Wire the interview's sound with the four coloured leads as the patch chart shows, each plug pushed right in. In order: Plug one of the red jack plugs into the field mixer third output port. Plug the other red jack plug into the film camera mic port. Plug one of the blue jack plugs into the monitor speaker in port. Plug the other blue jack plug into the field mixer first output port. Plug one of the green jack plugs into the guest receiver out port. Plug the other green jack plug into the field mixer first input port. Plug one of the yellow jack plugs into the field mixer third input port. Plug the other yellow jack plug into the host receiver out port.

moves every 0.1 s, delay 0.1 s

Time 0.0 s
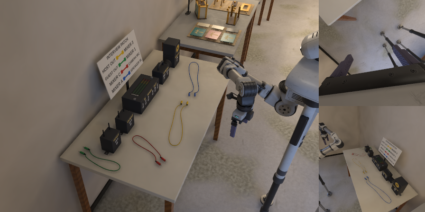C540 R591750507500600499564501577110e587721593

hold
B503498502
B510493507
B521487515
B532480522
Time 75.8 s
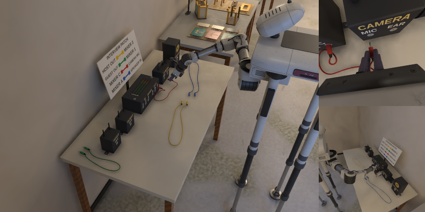C540 R516824707454587520539500592010e629742698

R497500504
R497500504
R496499503
R496499503
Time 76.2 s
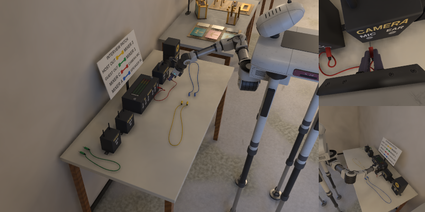C540 R515824709454587520539500592010e628743699

R496500503
R496500503
R495500503
R495500503
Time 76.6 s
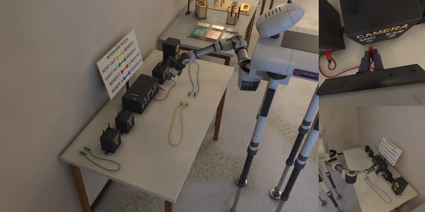C540 R514824710454587520539500592010e627743699

R495500502
R494500502e493499500
R493500503e493499500
R493500503e493500500
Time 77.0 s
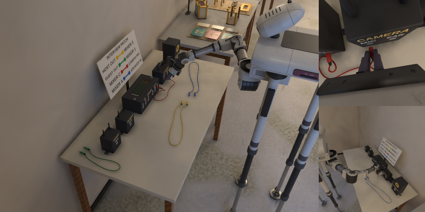C540 R512824710454587519539500592010e625744699

R493500503
R491500504
R490500505
R489500505
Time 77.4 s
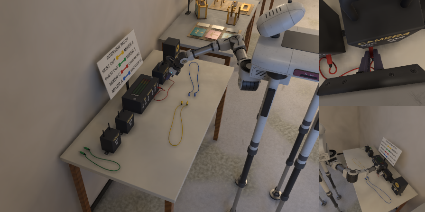C540 R511824711455587519539500592010e623743699

hold
hold
R496500502
R500500500
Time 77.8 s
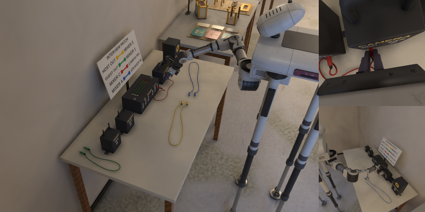C540 R510824711456588519539500592010e622744699

R501500499
hold
hold
R500500499500500500516
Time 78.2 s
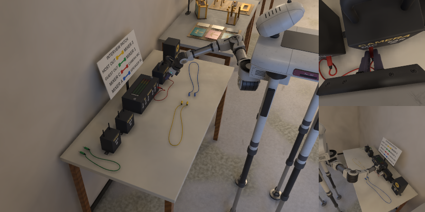C540 R510824711454587520540500592010e623744699

hold
R500500500
hold
hold
hold
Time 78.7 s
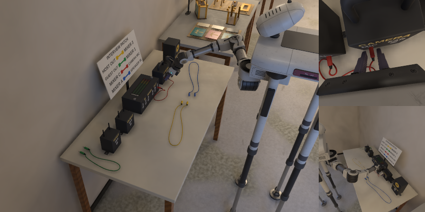C540 R510824711454587520539500592026e623744699

R501498500
R504489498
R509480495500499500500e511483497
R517477490500492500500
R522479485500484500500
